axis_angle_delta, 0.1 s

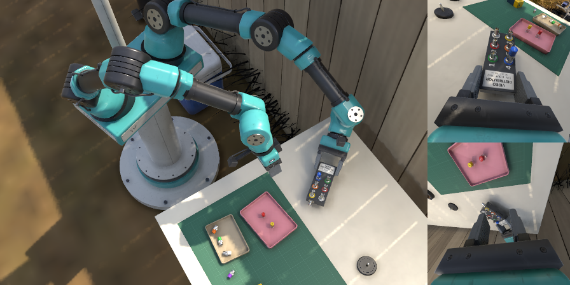R 721 -33 188, 29 4 -96, -90 36 -26, 40. L 831 126 52, 29 -86 -42, -95 -32 -1, 60. Camera 1122 -541 1585, -37 29 -88, 74 67 -10

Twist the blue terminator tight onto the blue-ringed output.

right position: -1.5 -1.2 0.9; rotation: 0.61 -0.73 0.31 2.2
left position: 0.2 0.7 -0.8; rotation: 0.02 0.16 0.99 2.9; gripper: 5.0
